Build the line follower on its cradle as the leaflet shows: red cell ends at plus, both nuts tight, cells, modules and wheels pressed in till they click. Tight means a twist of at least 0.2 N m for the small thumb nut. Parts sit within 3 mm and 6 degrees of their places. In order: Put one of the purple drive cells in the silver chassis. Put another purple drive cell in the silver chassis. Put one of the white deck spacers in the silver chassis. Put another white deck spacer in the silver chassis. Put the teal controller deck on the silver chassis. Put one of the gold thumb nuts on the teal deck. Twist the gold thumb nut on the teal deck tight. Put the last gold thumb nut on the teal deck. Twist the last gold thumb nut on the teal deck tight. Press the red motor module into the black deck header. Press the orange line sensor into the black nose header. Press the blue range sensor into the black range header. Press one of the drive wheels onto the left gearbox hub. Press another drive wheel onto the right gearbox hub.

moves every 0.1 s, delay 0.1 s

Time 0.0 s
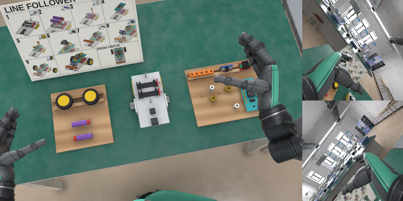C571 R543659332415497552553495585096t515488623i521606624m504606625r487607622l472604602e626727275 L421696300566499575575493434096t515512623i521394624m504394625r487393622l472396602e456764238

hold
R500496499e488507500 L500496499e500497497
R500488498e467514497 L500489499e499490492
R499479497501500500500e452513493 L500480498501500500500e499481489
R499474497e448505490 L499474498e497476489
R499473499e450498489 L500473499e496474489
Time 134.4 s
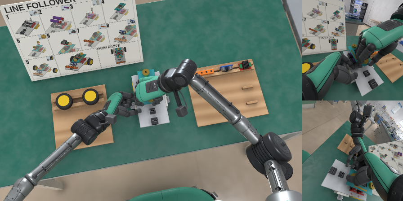C571 R498751334500600501401500489011t518529625i515567626m506543574r490540566l479540560e583729291 L486762335575566506507500400003t516466624i515440625m506456574r490460566l479461559e404708242

Rt498498500
hold
hold
R510500504
R518500508
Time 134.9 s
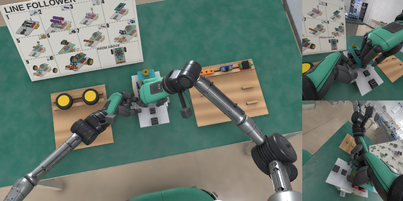C571 R500751334500600500401500489013t516527625i515567626m506543574r490540566l479540560e586728291 L486762335575566505507500400003t516466624i515440625m506456574r490460566l479461559e404708242

R515500511
R503501511
R497500514
R497501517
R500500521i498502500
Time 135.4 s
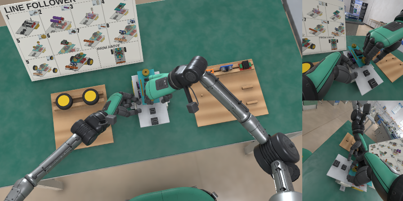C571 R503751337500600499401500487012t516527625i518564625m506543574r490540566l479540560e586727292 L487762334575566506507501400002t516464624i515439625m506456574r490460566l479461559e404708242

R501500524i496504500 Lt491504500
R495501524i494504500
R486501523 L499510503t491507500
R481502519i492503500 L499512504t491509501i500501500
R483504507
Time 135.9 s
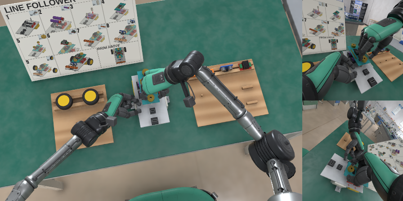C571 R498751343500600500401500488015t516527625i514571626m506543574r490540566l479540560e580725294 L486762335575566506507501400004t516467624i516440625m506456574r490460566l479461559e404708242

R491501493i500497500 Lt491505500
R500498488 L501508497t490501500i499497501
R504499487i501498500
R502500486 L500508499t490501500
R499501487 L500508499t491502500i500498500
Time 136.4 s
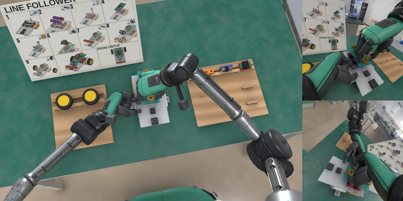C571 R497751338500600500401500489015t515525625i515568626m506543574r490540566l479540560e582727292 L486762335575566506507500400004t516468624i516440626m506456574r490460566l479461559e404708242

R499500489
R506500492 Lt491502500
R514500496
R518501502
R517501507
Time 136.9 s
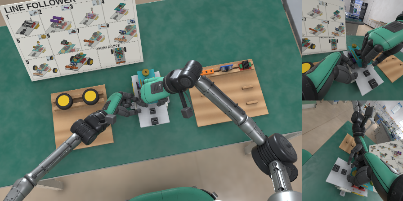C571 R501751334500600500401500489014t515526625i515568626m506543574r490540566l479540560e587729290 L486762335575566505507500400004t516467624i516439625m506456574r490460566l479461559e404708242

R509501510 Li499499500
R501500512
R497500514
R498500517
R500501520 Li500501500
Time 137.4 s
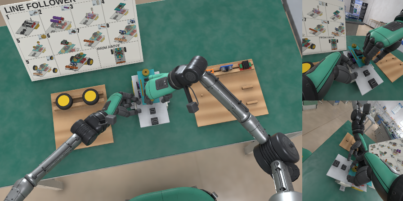C571 R503751338500600499401500487014t515526625i519567626m506543574r490540566l479540560e586727292 L487761334575566506507501400002t516464624i515438625m506456574r490460566l479461559e404708242

R501501523i497500499
R495501523i496498499 L499509502
R489502518i496488498 Lt491507500
R484501504i498486498 L500509501
R484500495i499494499
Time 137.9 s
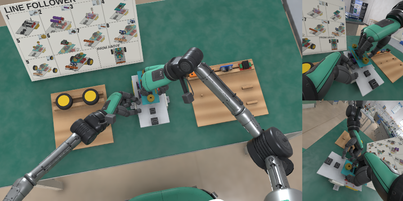C571 R498751344500600500401500489013t515526625i515566625m506543574r490540566l479540560e580725294 L486762335575566506507500400005t516469624i516441625m506456574r490460566l479461559e404708242

R491499490i500499500
R499500490i500502501 L500508499t491502500
R503501489i500502500 Li499499501
R502501487i500501500 Lt491501500
R500500486t501502499
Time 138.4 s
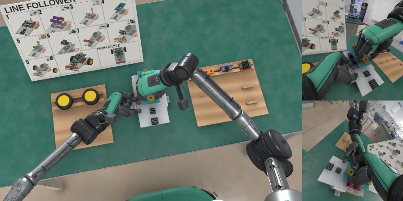C571 R497751337500600500401500489014t515526625i515567625m506543574r490540566l479540560e582727292 L486762335575566506507500400004t516468624i516441626m506456574r490460566l479461559e404708242

R499499488 Li499498500
R506500492 Lt491500500i499498500
R514501496 L500508499i499498500
R518501502 Li499498500
R517501507
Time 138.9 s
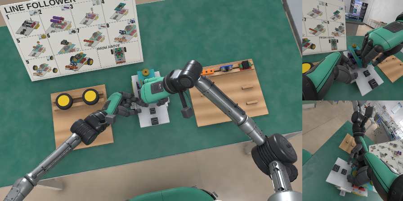C571 R502751334500600500401500489013t515527624i515567625m506543574r490540566l479540560e587729290 L486762335575566506507500400004t516467625i515439626m506456574r490460566l479461559e404708242

R509500511
R501500512
R497500514
R498500518
R500501522i498503500
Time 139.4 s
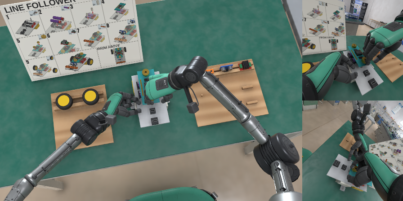C571 R503751337500600499401500487012t515527624i518564625m506543574r490540566l479540560e586727292 L487761334575566506507500400002t516464624i515438626m506456574r490460566l479461559e404708242

R500501524i497504500 Lt492504500
R494501525i495505500 L499510503t492506500i500501500
R486501524i493504500 Lt492507501
R482502517i492495499 Lt492508501
R483503499i497492499 L499510501t492506501
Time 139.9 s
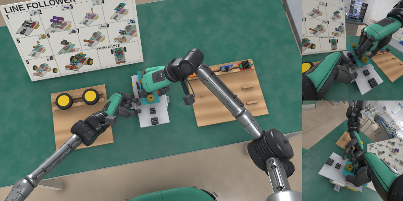C571 R497751344500600499401500488015t515527624i514570626m506543574r490540566l479540560e580725294 L486762336575566506507500400005t517470625i516442625m506456574r490460566l479461559e404708242

R491499490i500496500
R500499488i501498500 L501509497t490501499
R503500488 L501508498i499498500
R502501487 L501508499
R499500487 Li500498500
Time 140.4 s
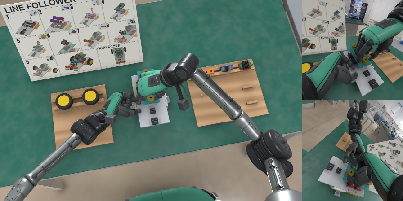C571 R497751337500600500401500489015t515525624i515568626m506543574r490540566l479540560e582727292 L486762335575566506507500400004t516468624i516440625m506456574r490460566l479461559e404708242

R499500488t502502501 Lt491502500
R506500491t501501501
R513500495
R512500499 Li499499501
Lt490502500
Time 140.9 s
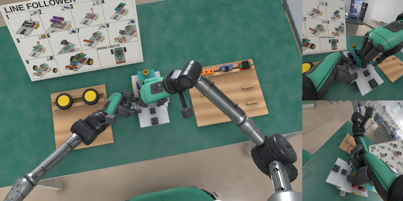C571 R501751334500600500401500489014t516527625i515568626m506543574r490540566l479540560e586729290 L486762335575566506507500400004t516467624i516440625m506456574r490460566l479461559e404708242

hold
hold
hold
R500501502506497502500t499495500i499503500
R499501502512494504500
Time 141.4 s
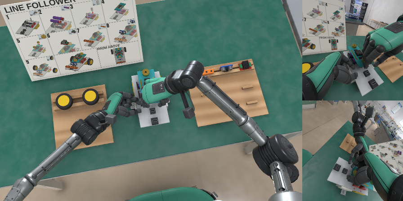C571 R500751334499600503401499488015t515526625i515569626m506543574r490540566l479540560e587729290 L486762335575566506507500400004t516467624i515440626m506456574r490460566l479461559e404708242

R499502503519490506500i500503500 Lt491501500
R499502503524487507500
R500503504528486509500
R500503504529485509500
R500503505527486509500
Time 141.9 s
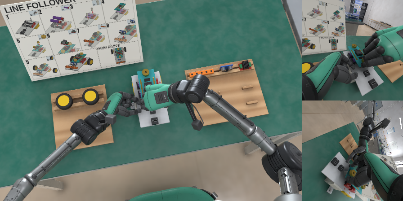C571 R499751337479587545407497462020t515522625i515571626m506543574r490540566l479540560e596733284 L486761335575566506507500400003t516466625i515440626m506456574r490460566l479461559e404708242

R499503505525487508500 Li499499500
R499504504519491506500
R500503503513494504500
R500502502506496502500
R500500502503498501500
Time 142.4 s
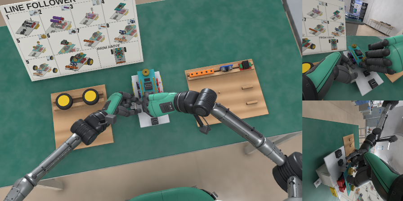C571 R498752339465571561413500450020t515522625i515571626m506543574r490540566l479540560e602735278 L486761335575566506507500400003t516466625i515439626m506456574r490460566l479461559e404708242

Lt492502499i500499499
hold
L500508500
Lt491502500
hold
Li499500501
Li500500501
R499502501t500508500i500494500
